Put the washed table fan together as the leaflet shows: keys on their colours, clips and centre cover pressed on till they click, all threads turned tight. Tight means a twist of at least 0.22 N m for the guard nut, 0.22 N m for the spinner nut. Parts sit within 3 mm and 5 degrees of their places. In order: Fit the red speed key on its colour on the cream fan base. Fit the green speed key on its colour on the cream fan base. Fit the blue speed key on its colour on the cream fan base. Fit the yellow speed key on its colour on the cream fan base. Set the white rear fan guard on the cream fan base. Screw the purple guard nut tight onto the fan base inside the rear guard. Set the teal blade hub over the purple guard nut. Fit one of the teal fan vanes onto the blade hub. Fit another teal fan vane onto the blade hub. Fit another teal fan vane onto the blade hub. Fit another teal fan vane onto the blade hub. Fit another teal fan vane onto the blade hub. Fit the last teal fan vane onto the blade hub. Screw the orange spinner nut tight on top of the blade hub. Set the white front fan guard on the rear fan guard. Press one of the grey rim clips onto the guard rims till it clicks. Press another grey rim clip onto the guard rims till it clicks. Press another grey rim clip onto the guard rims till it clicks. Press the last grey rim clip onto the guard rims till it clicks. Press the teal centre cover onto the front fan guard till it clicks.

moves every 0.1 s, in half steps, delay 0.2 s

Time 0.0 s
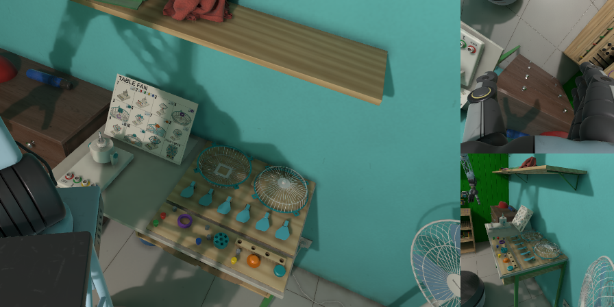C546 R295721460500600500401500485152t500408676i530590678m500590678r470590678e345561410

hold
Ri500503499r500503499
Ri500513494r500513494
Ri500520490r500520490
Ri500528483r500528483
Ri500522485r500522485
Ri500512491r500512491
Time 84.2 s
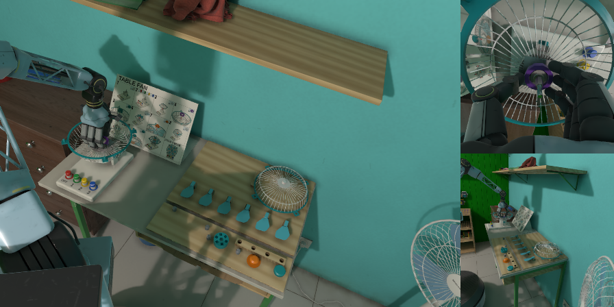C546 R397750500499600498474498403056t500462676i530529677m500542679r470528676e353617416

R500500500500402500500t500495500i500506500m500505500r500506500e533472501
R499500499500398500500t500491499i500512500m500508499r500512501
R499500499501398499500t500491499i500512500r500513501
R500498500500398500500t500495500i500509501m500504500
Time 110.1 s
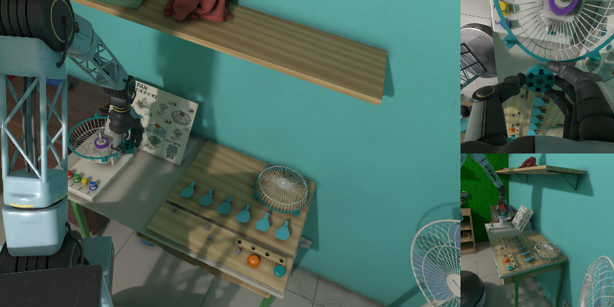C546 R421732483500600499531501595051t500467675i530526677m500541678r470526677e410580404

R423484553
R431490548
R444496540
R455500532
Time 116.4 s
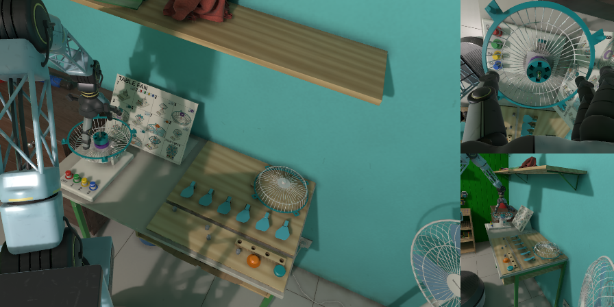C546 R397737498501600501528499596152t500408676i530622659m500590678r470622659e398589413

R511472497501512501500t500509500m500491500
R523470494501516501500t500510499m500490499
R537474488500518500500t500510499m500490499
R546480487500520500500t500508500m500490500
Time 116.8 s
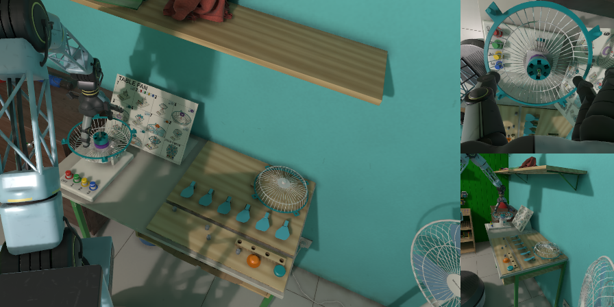C546 R398733498500600502533498594143t500415677i530624657m500581678r470625657e399586410

R554486485501520499500t500507500m500490500
R561492484501522499500t500506500m500489501
R565496482500522500500t500507499m500488500
R565496482500524500500t500507499m500488500
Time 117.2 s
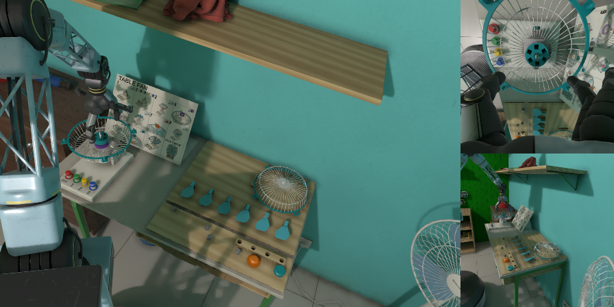C546 R408730495501600503546497589120t500425676i530624657m500569678r470625657e402583407

R566498481501526499500t500508500m500489500
R565500482500526497500t500508500m500489500
R565502482500526497500t500509500m500489500
R565504482501528499500t500509500m500488500
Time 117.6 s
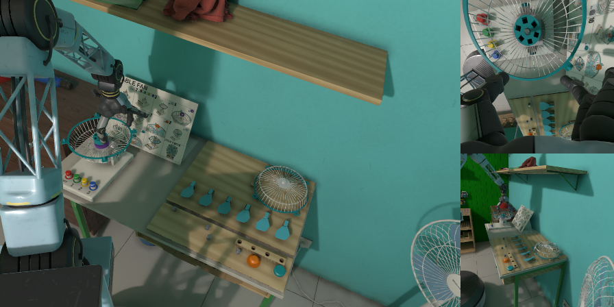C546 R421729491502600503561497579098t500433676i530624657m500555678r470625657e406582405

R563506481501530499500t500509500m500488500
R563510481501530499500t500509500m500488500
R562516482499530499500t500509500m500488500
R565516482501530499500t500509500m500488500
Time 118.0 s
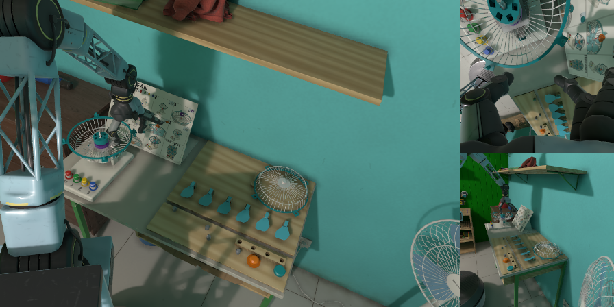C546 R434730487503600503575496566075t500443676i530624657m500541678r470625657e409581405

R563518484501530499500t500510500m500488500
R562520482501530499500t500511500m500495500
R559524482500532497500t500512500m500495500
R558526484500532497500t500512500
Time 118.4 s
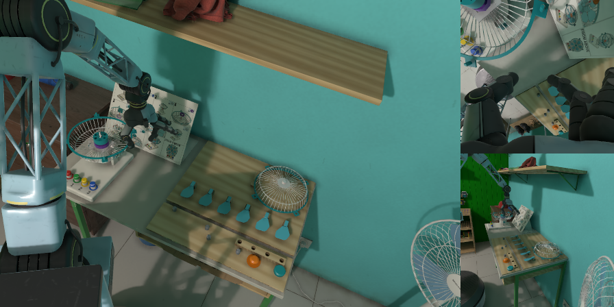C546 R447734484504600503588495548051t500453676i530624657m500527678r470625657e412583408

R558530484500532497500t500512500
R558532484501530499500t500512500
R556532485501530499500t500504499i500499501m500492498r500499501
R555534484500530497500t500515495i500495505m500475490r500495504
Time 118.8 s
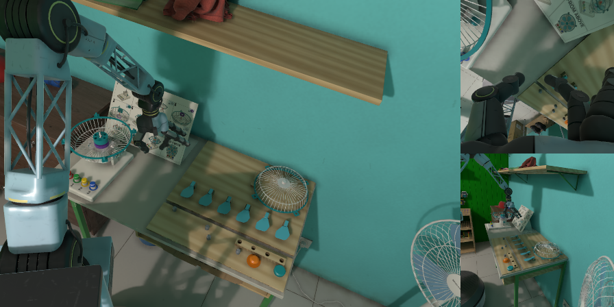C546 R460740480506600502597494525032t500468676i530624657m500524678r470625657e414586412

R554536485500530497500t500503500i500501500m500501500r500500499
R554538485499530499500t500505499i500500499m500499500r500500499
R554538485501528499500t500498502i500502498m500514505r500503497
R554538485501526499500i500502498r500502499
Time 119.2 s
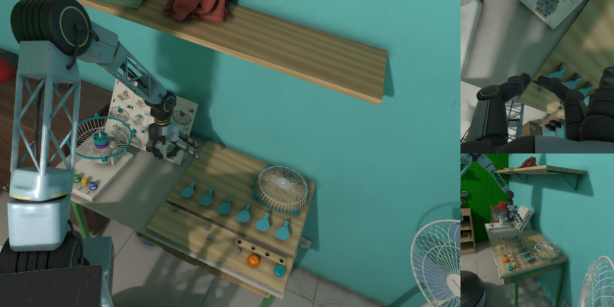C546 R470747477507600500600493506014t500476674i530623658m500513675r470622659e418591418

R549538487500526497500i500503497r500501500
R548536485499526499500i500505496
R545534488501524499500
R544530487501524499500
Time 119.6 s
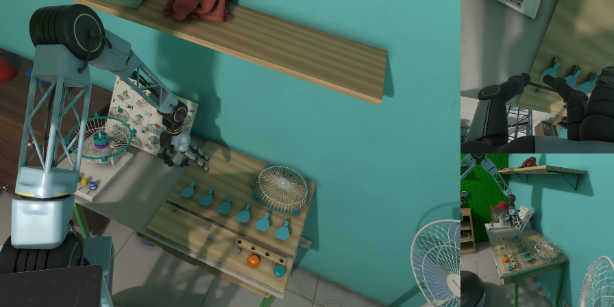C546 R480754475508600498599492487025t500474676i530621660m500523678r470625657e422598424

R539528488500522497500i500501499
R534528491499520499500
R530526493499518499500
R527524493500518500500
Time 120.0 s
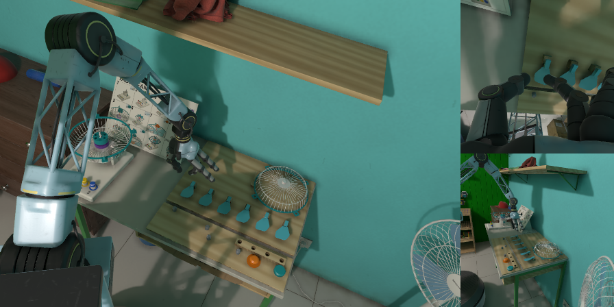C546 R489761472509600497595491471025t500474676i530625656m500523678r470624657e426603429

R521522495501516499500
R517522494501512499500
R514520494500508500500
R510518496500504500500
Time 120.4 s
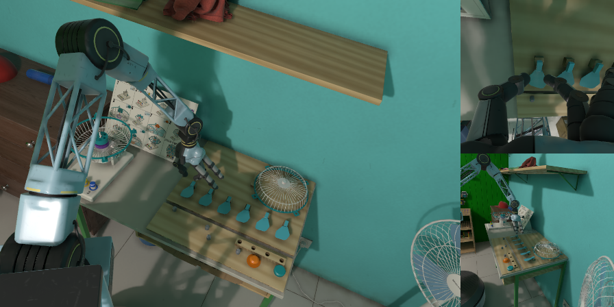C546 R494766471509600496591491460025t500474676i530625657m500523678r470624657e429607432

R506514500
R500508500
R500502500
hold
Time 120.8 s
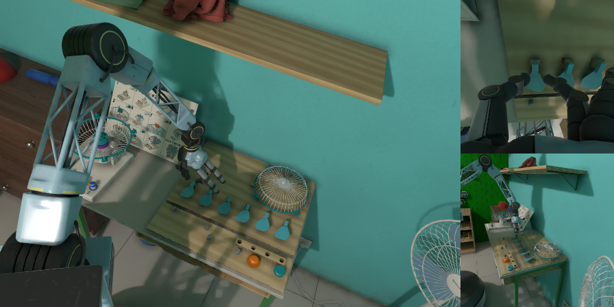C546 R496769470508600496590490458025t500474676i530625657m500523678r470624657e430609433

hold
R500512500499500499500
R500524500
R499532501
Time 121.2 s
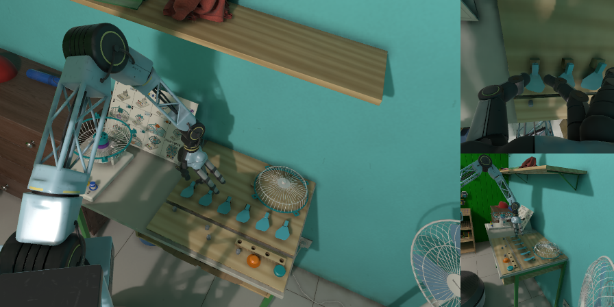C546 R496770470509599495590490458025t500474676i530625657m500523678r470624657e430610434

R500528500
R499524499
R500518500501500499500t500502500m500498500
R500512500t500505500m500495500
